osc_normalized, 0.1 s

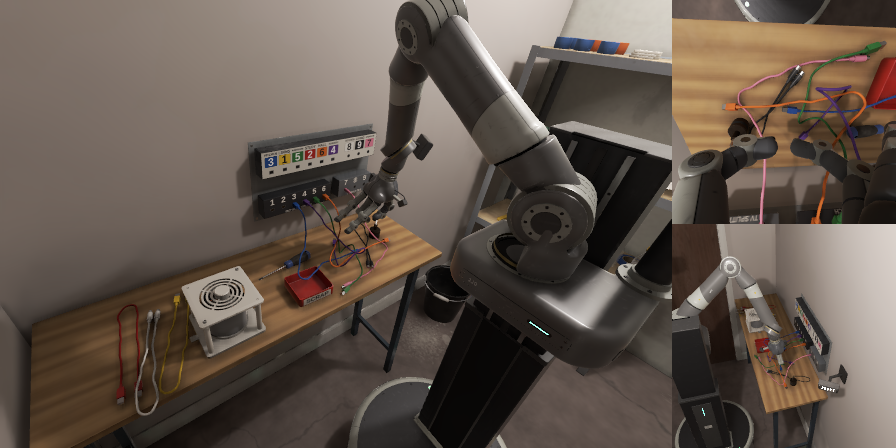R -23 -509 969, 7 -16 -98, 100 -1 8, 14, tips 0 -20 158, 30 125 157, 0 18 160, -30 124 157. Base. Camera 658 162 1562, -52 -66 -55, -81 58 7

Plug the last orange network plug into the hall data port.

[-0.010, 0.004, -0.011, 0.000, 0.024, 0.189, 0.81, 0.000, 0.000, 0.000, 0.000, 0.000, 0.000, 0.000, 0.000, 0.000, 0.000, 0.000, 0.000, 0.000, 0.000, 0.000]
